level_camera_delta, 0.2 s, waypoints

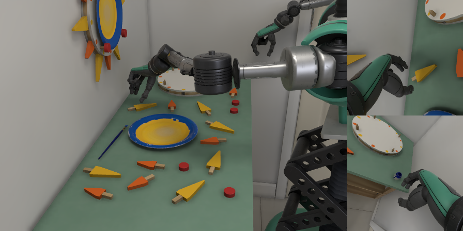R 385 501 1554, 0 100 0, -92 0 38, 34, tips 15 22 124, 24 72 126, 7 71 125, -10 40 66, -21 39 60. L -144 542 1217, -42 90 -13, 49 10 -86, 51, tips 15 -14 124, 24 -80 125, 6 -79 125, -10 -40 66, -21 -39 60. Base. Camera 603, -1 46 89, 100 3 0

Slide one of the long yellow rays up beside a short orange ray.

R500500500500500500499t500500500i499500499m500500500r500500499l500500500 L493523500500501500501t500500500i500500500m500501500r500500499l500500499 B500500500
